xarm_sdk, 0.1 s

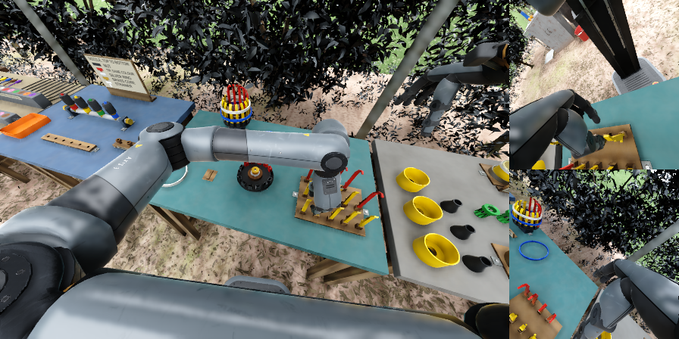R 510 -328 380, 0 0 -100, 100 0 0, 96, tips 17 -13 122, 29 106 123, 6 107 125, -18 107 121. L 384 -146 148, 33 -6 -94, 91 28 30, 11, tips 17 -27 123, 25 -65 125, 6 -44 75, -13 -40 67. Base. Camera 124 8 617, 61 7 -79, 11 -99 0
right.set_servo_cartesian([510.4, -327.6, 380.0, -180.0, -0.1, 89.9])
right.set_gripper_position(850)
right.move_thumb(16.8, -12.7, 121.9)
right.move_index(29.1, 106.0, 123.5)
right.move_middle(5.6, 107.0, 124.6)
right.move_ring(-18.0, 106.8, 121.1)
left.set_servo_cartesian([384.1, -146.4, 147.6, 162.2, 8.5, 104.2])
left.set_gripper_position(95)
left.move_thumb(16.9, -27.3, 123.3)
left.move_index(25.2, -65.2, 124.6)
left.move_middle(5.6, -43.8, 74.7)
left.move_ring(-13.1, -40.3, 66.8)
base.move(0.0, 0.0, 0.0)

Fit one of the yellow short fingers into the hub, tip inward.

right.set_servo_cartesian([510.7, -327.3, 380.0, -180.0, -0.1, 89.9])
left.set_servo_cartesian([389.0, -145.0, 140.4, 162.3, 8.6, 104.2])
left.set_gripper_position(92)
left.move_thumb(17.0, -27.1, 123.3)
left.move_index(25.5, -65.3, 124.7)
left.move_middle(5.6, -43.8, 75.0)
base.move(-0.1, 0.0, 0.0)
